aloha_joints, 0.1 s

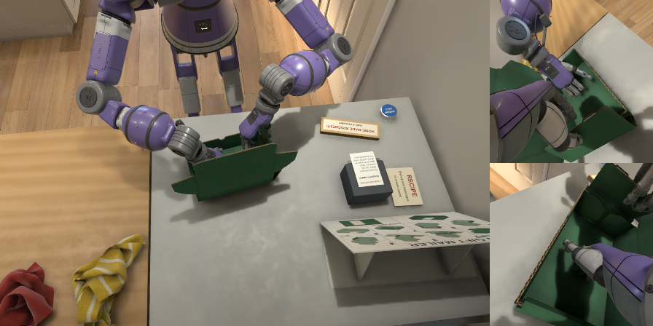R joints 72 32 -64 95 66 -77 -36, 453 -78 14, 0 -31 -95, 3 95 -31, 0, tips 65 96 79, 23 81 105, 5 84 111, -13 79 106. L joints 68 38 -47 119 58 -87 -27, 453 97 129, 22 27 -94, -17 96 24, 28, tips 14 -21 124, 20 -63 125, 3 -64 126, -12 -66 122. Torso joints 445. Base. Camera 963 -50 1030, -45 9 -89, 21 98 -1
[1.184, 0.660, -0.813, 2.070, 1.009, -1.523, -0.465, 0.29, 0.014, -0.021, 0.124, 0.020, -0.063, 0.125, 0.003, -0.064, 0.126, -0.012, -0.066, 0.122, 1.263, 0.556, -1.120, 1.653, 1.151, -1.351, -0.626, 0.00, 0.065, 0.096, 0.079, 0.023, 0.081, 0.105, 0.005, 0.084, 0.111, -0.013, 0.079, 0.106, 0.445, 0.000, 0.000, 0.000]

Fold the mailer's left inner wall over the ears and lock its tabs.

[1.186, 0.659, -0.812, 2.065, 1.012, -1.522, -0.467, 0.32, 0.016, -0.020, 0.124, 0.021, -0.066, 0.125, 0.004, -0.065, 0.125, -0.012, -0.066, 0.122, 1.266, 0.540, -1.136, 1.629, 1.136, -1.363, -0.621, 0.00, 0.064, 0.097, 0.079, 0.023, 0.081, 0.105, 0.004, 0.096, 0.115, -0.013, 0.079, 0.106, 0.445, 0.000, 0.000, 0.000]
